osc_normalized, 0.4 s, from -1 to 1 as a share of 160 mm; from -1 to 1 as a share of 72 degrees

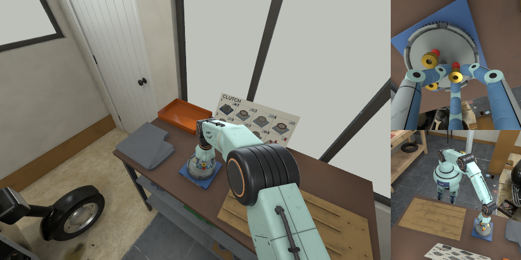R 446 481 85, 0 1 -100, -82 -58 -1, 18, tips 0 -17 146, 14 8 146, -16 9 147. Base. Camera 36 256 776, 59 40 -70, 56 -83 0

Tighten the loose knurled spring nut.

[-0.001, 0.002, -0.004, -0.001, 0.005, -0.700, 0.96, 0.000, 0.017, -0.005, -0.014, -0.011, -0.010, 0.014, -0.015, -0.005, 0.000, 0.000, 0.000]
